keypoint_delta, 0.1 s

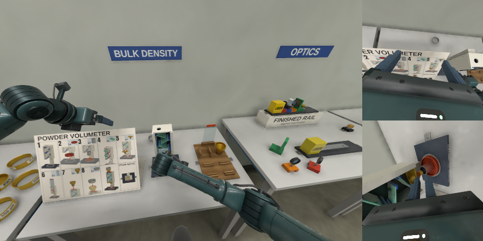R -80 495 402, -9 73 67, 10 68 -73, 13. L -334 262 390, 1 72 70, 100 1 -2, 106. Base. Camera 606, 0 54 84, 100 0 0

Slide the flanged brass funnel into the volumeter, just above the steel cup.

R499500508500500500500500500 L500500500 B500500500
